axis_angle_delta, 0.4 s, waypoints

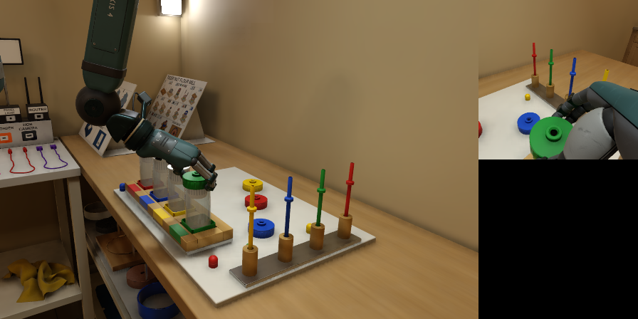R 462 -153 153, 54 26 -80, 44 -90 0, 52, tips 15 13 124, 22 79 125, 4 80 124. Base. Camera 137 -797 418, 53 80 -30, 84 -55 2

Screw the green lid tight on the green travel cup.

position: 0.0 0.1 0.0; rotation: 0.31 -0.79 -0.53 3.0; gripper: 3.7; thumb: 0.1 1.0 -0.1; index: -0.1 -0.6 -0.1; middle: 0.0 -0.3 0.0
base: 0.0 0.0 0.0
